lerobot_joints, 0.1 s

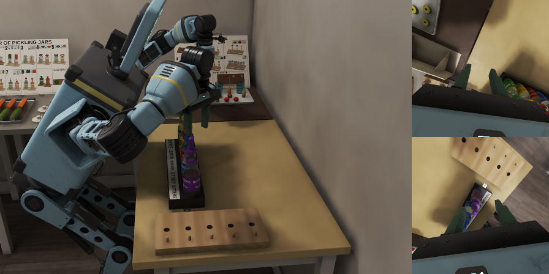R joints 158 56 -87 104 -62 115 -87, 432 -306 302, -1 0 -100, -62 -79 1, 64. L joints 150 62 -83 105 111 -114 69, 449 340 260, 0 -1 -100, 34 -94 1, 42. Torso joints 296. Base. Camera 467 -1449 861, -1 89 -46, 100 1 1
{"right_j1.pos": 158.2, "right_j2.pos": 56.4, "right_j3.pos": -87.0, "right_j4.pos": 104.3, "right_j5.pos": -61.6, "right_j6.pos": 115.1, "right_j7.pos": -87.0, "right_grip.pos": 59, "left_j1.pos": 149.5, "left_j2.pos": 61.7, "left_j3.pos": -83.3, "left_j4.pos": 105.4, "left_j5.pos": 111.0, "left_j6.pos": -113.8, "left_j7.pos": 69.0, "left_grip.pos": 38, "t1.pos": 296.2, "forward.pos": 0.0, "left.pos": 0.0, "turn_left.pos": 0.0}

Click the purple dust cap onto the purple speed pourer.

{"right_j1.pos": 161.9, "right_j2.pos": 58.2, "right_j3.pos": -92.6, "right_j4.pos": 100.7, "right_j5.pos": -63.4, "right_j6.pos": 115.3, "right_j7.pos": -93.8, "right_grip.pos": 63, "left_j1.pos": 149.6, "left_j2.pos": 61.7, "left_j3.pos": -83.2, "left_j4.pos": 105.4, "left_j5.pos": 111.1, "left_j6.pos": -113.9, "left_j7.pos": 68.9, "left_grip.pos": 38, "t1.pos": 295.2, "forward.pos": 0.0, "left.pos": -0.1, "turn_left.pos": 0.0}
